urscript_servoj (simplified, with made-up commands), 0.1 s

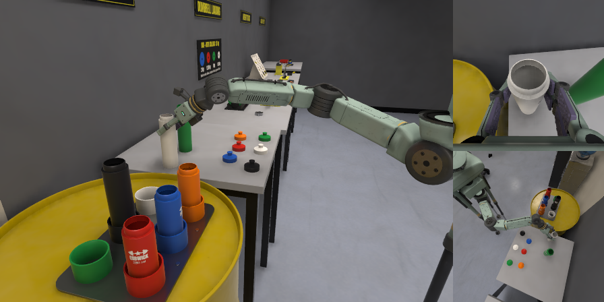R joints 30 102 -86 76 65 -57 -133, 1010 118 144, 78 12 -61, 15 -99 0, 54. Torso joints 618. Base. Camera 342 811 452, 48 -79 -39, -85 -52 0
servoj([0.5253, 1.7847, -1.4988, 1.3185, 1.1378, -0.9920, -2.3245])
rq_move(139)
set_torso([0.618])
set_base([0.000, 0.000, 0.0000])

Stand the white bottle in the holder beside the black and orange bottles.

servoj([0.5186, 1.7972, -1.4901, 1.3232, 1.1442, -1.0091, -2.3178])
rq_move(170)
